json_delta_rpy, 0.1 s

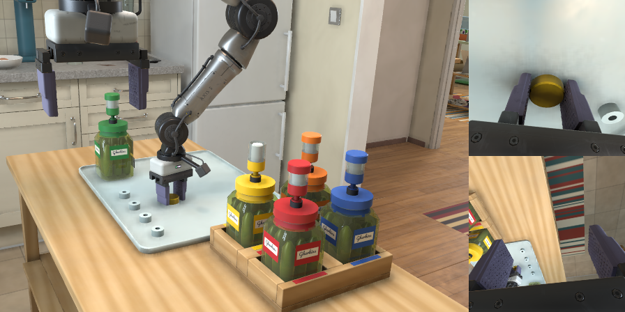R 518 10 1190, 0 0 -100, 0 -100 0, 94. L 26 311 821, 0 0 -100, 26 -97 0, 39. Base. Camera 1127 -144 1330, -82 47 -32, 49 87 4

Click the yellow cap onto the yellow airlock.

{"left": {"position": {"x": 1.0, "y": 0.2, "z": 8.0}, "grip": 0.00}}
